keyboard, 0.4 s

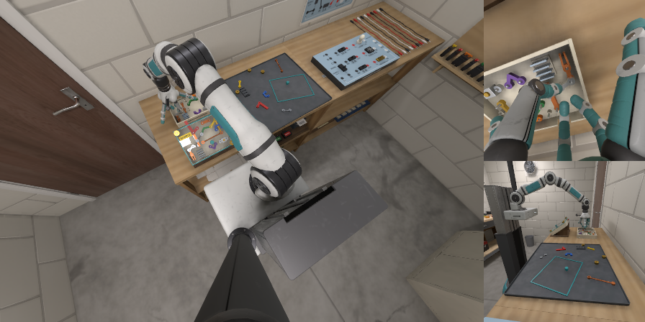R -376 752 619, -2 100 2, -72 -3 69, 21, tips 0 -19 146, 112 -36 129, 11 15 147, -11 15 147, -113 -37 129. Base. Camera 824, 0 93 36, 100 0 0

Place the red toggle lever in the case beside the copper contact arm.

> d79 r8 w11 e10 z3
